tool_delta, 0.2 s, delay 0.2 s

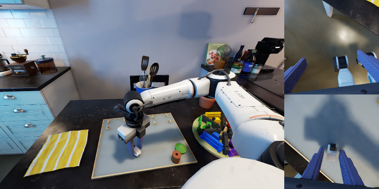R -28 479 320, 0 100 0, 70 0 71, 38. L -362 326 22, 0 100 0, 74 0 67, 128. Base. Head -42 31. Camera 526, 0 51 86, 100 0 0

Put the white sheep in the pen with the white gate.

R500500511500500500462 L500500500 B500500500
